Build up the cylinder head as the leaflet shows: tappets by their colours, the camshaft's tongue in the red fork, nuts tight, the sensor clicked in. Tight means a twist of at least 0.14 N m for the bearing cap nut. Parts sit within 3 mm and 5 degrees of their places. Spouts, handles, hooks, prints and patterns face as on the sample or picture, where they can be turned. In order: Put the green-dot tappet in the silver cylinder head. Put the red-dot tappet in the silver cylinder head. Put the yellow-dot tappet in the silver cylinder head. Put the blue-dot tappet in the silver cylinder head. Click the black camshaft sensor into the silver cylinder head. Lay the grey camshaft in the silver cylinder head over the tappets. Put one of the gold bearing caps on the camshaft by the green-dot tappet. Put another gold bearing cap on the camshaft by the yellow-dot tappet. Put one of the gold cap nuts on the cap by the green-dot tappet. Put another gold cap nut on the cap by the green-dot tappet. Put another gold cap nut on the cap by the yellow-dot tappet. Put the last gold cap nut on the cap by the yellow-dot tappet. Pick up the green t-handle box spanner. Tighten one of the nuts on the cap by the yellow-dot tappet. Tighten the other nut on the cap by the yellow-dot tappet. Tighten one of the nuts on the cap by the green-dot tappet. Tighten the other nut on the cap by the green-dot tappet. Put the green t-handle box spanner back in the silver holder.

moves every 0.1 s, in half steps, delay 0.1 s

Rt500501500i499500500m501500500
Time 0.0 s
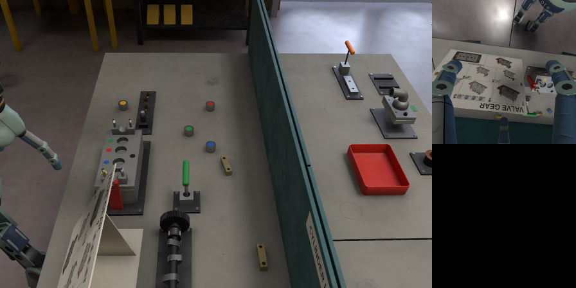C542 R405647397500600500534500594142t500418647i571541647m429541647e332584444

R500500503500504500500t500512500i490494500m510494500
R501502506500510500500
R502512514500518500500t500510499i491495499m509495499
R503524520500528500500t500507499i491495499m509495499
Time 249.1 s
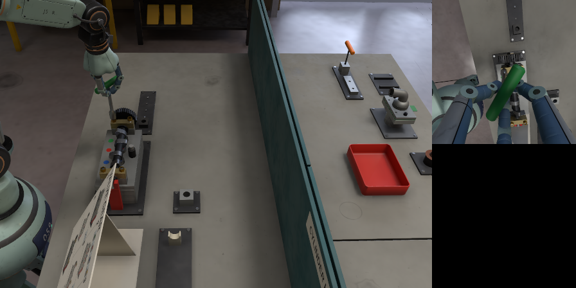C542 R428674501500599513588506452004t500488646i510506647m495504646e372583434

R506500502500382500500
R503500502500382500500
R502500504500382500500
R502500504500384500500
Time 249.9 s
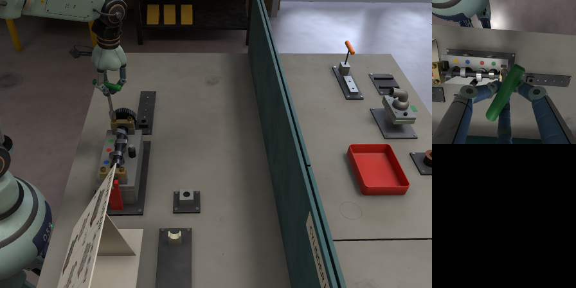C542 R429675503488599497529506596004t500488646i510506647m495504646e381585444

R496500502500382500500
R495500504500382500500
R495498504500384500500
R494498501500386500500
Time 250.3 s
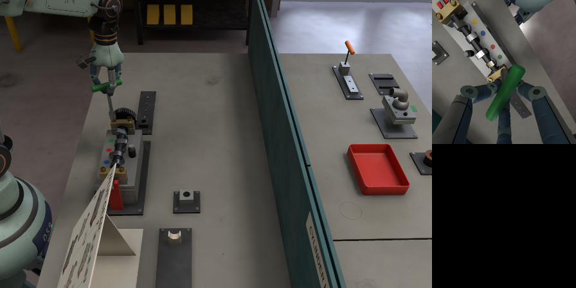C542 R428675503495599489444506583004t500488646i510506647m495504646e381585445

R494500498500384500500
R496498499500382500500
R496498499500384500500
R497498498500414500500
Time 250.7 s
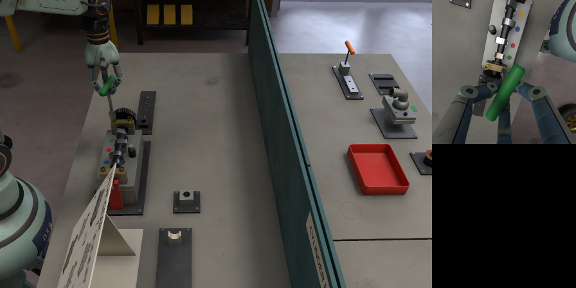C542 R427675503505599489401506510004t500488646i510506647m495504646e378584442

R500500497498462499500
R500500500
hold
hold
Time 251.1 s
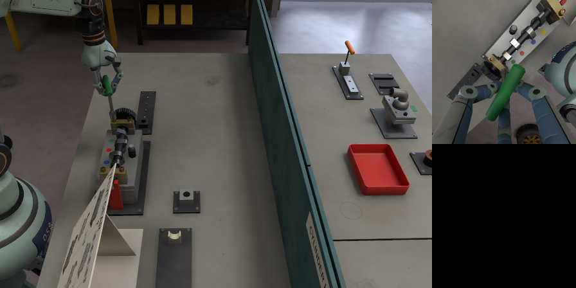C542 R427675503510599491404507471004t500488646i510506647m495504646e377584440

R498502499
R498508499502504501500
R500510500502534501500
R503508502500578500500
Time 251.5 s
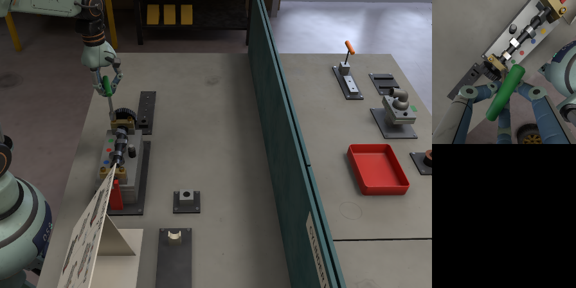C542 R427676503509599491404507473004t500488646i510506647m495504646e377584440

R506510502500604500500
R507510500499612502500
R506504499500614500500
R503500500500612500500
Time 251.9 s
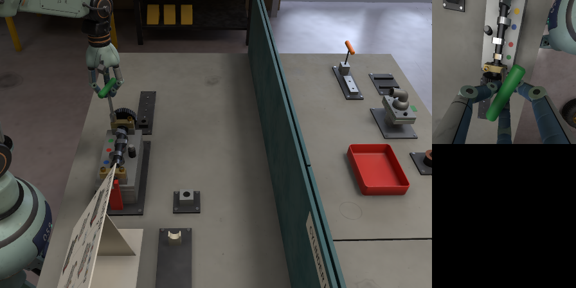C542 R428677503501599488409506541004t500488646i509506646m495504646e380585444

R502500497500612500500
R504500498500612500500
R502500497500612500500
R502500497500614500500
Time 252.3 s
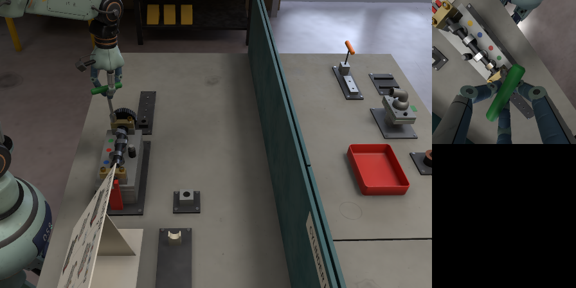C542 R428677503492599491471506595004t500488646i510506647m495504646e382585445

R501500496500612500500
R501500496500612500500
R499500494500612500500
R498500496500614500500
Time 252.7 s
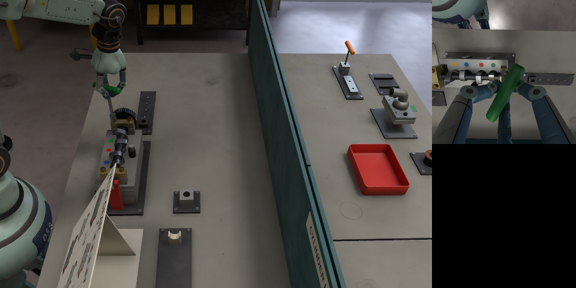C542 R428677502488599500553506585004t500488646i510506647m495504646e381585443

R498500496500612500500
R497498498500612500500
R497500498500614500500
R497500498500612500500
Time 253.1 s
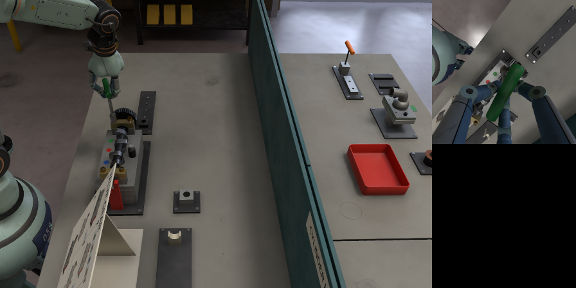C542 R428677502492599509599507515004t500488646i510506647m495504646e376583438

R496498499500614500500
R494498501501612498500
R496492499501584498500
R498484499500538500500
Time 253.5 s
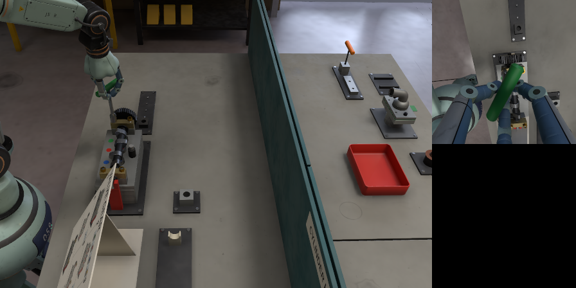C542 R427677502502599512577506436004t500488646i510506647m495504646e372583434

R503482500500478500500
R503490500500424500500
R503498500499396502500
R504500501499386502500
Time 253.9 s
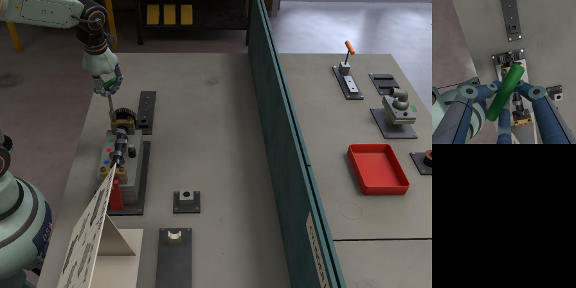C542 R427675501501599513583506444004t500488646i510506647m495504646e372583434

R506500502500386500500
R505500504500386500500
R503500502500386500500
R502500504500384500500
